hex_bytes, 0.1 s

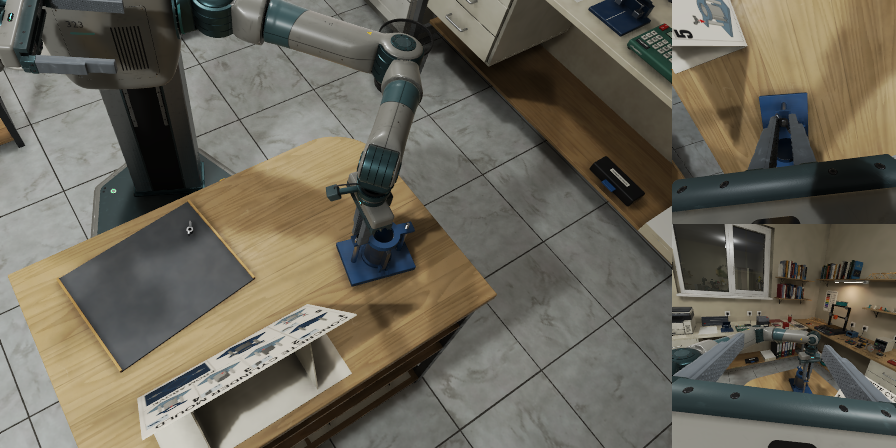R -314 691 769, 99 7 9, 9 6 -99, 128. L 162 1106 642, 0 100 0, -39 0 92, 18. Base. Camera 2052, 8 85 51, 100 -10 0

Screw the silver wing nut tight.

800800800800800800000800800800800800800E43800800800
